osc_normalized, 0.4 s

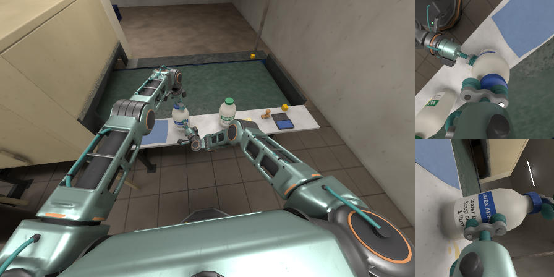R 690 61 89, 92 39 -3, 2 1 100, 0. L 726 70 198, -1 -1 -100, 84 54 -1, 40. Camera 117 -9 762, 55 -7 -83, -13 -99 0

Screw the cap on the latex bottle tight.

[0.000, 0.000, 0.000, 0.000, 0.000, 0.000, 1.00, -0.015, 0.019, -0.036, -0.002, -0.008, -0.455, -1.00]
